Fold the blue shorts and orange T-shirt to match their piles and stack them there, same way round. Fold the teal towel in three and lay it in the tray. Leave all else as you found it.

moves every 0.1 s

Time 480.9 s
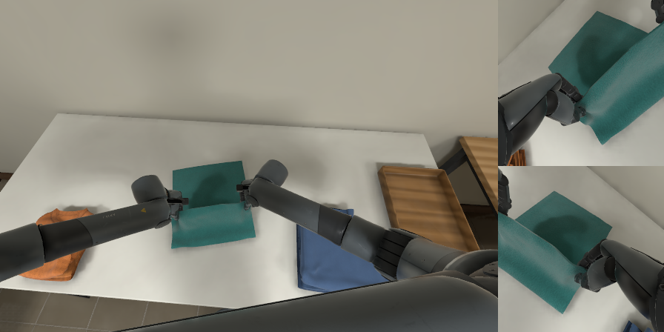C557 R498694341485589457472538588000t517543622i524558625m506556624r487551621e570613277 L439694331499592461500461408000t515455621i524445624m506443625r487450621e394589266 E491556

R498512510492500498500 L498513510493500499500
R499512509493500499500 L499512509493500499500
R499513509494500499500 L499512509493500499500
R499512508494500499500 L499512508494500499500
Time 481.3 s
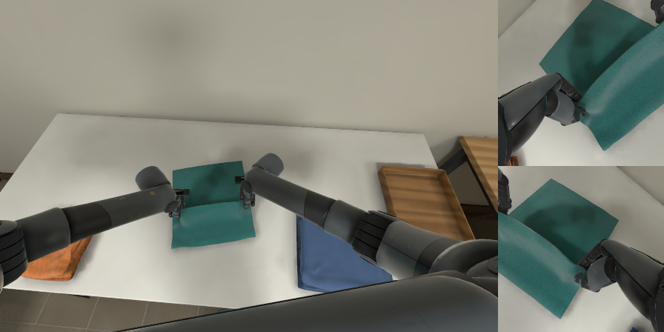C557 R497700345487583446473550583000t517543622i524558625m506556624r487551621e562610285 L438700336501587450499450413000t515455621i524445624m506443625r487450621e402591273 E491556

R499512507494500499500 L499512507494500499500
R499512507495500499500 L499512507494500499500
R499510506495500499500 L499511506495500499500
R500505504m500491496 L500506504
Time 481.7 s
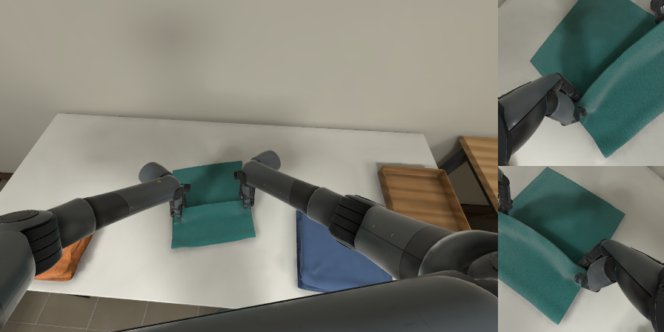C557 R497704347488578439474557578000t517543622i524558625m506556624r487551621e551607291 L438704338502582443498443418000t515455621i524445624m506443625r487450621e411594278 E491556

R500501501
hold
hold
hold
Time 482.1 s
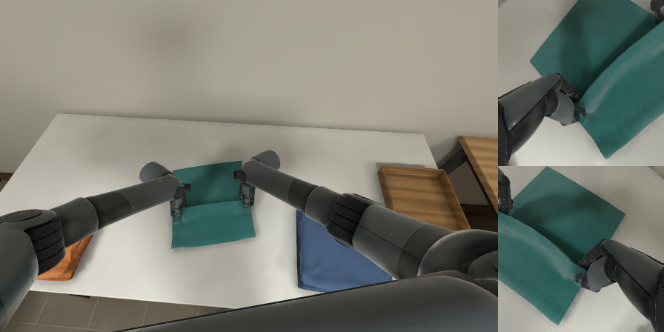C556 R497704348488578439474557578000t517543622i524558625m506556624r487551621e550606292 L438704339502582443498443418000t515455621i524445624m506443625r487450621e412594279 E491556

hold
R500501501
hold
hold
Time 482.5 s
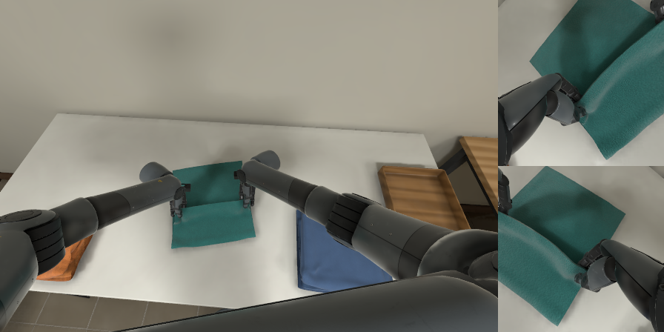C557 R497705347488578439474557578000t517543622i524558625m506556624r487551621e550606292 L438705338502582443498443418000t515455621i524445624m506443625r487450621e412594279 E491556

hold
R500499500t504526486i498480491m500492496 Lt506476487i499518492m500511494r500499500
R500499501t502513494i499488495m500496498r500503500 L500499500t504488495i499510496m500506496r500496500
R500499501t500497500i500498499m500501500r499507500 L499499501t503505501i500500499m500500499r499492500
